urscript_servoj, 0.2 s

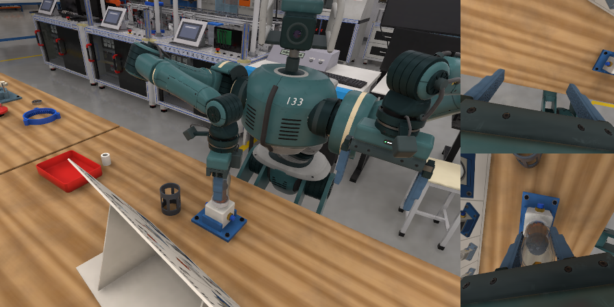R joints 115 14 -100 102 -67 82 -29, 380 8 111, 0 0 -100, -92 -39 0, 44. L joints -7 126 30 110 131 -94 34, 347 319 244, 0 0 -100, 0 -100 0, 110. Torso joints 256. Base. Camera 852 327 560, -72 -46 -52, -56 82 6
servoj([2.0010, 0.2506, -1.7508, 1.7788, -1.1744, 1.4270, -0.5139]) # right
rq_move(153) # right
servoj([-0.1267, 2.2012, 0.5275, 1.9280, 2.2807, -1.6417, 0.5980]) # left
rq_move(0) # left
set_torso([0.256])
set_base([0.000, 0.000, 0.0000])

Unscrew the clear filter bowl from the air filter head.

servoj([1.9654, 0.2594, -1.7059, 1.7903, -1.2094, 1.4566, -0.9695]) # right
rq_move(175) # right
servoj([-0.1242, 2.1999, 0.5275, 1.9300, 2.2808, -1.6427, 0.5992]) # left
set_base([0.000, 0.000, -0.0001])
